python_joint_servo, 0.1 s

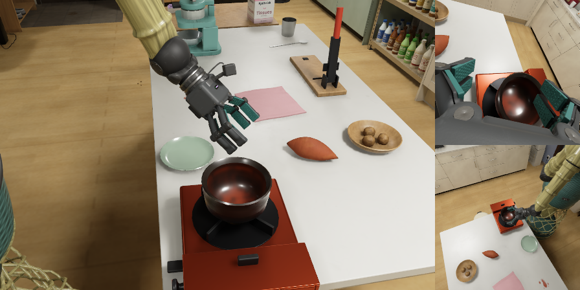R joints 153 -10 -10 136 -83 -36 -37, 547 -425 238, 14 -76 -64, -94 -30 16, 112. Torso joints 579. Camera -11 -744 707, 64 46 -62, 58 -82 0
arm.servo_j([2.670, -0.180, -0.166, 2.370, -1.448, -0.621, -0.652])
arm.gripper.move(0.112)
torso.move(0.579)

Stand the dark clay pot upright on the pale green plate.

arm.servo_j([2.668, -0.168, -0.160, 2.365, -1.425, -0.622, -0.675])
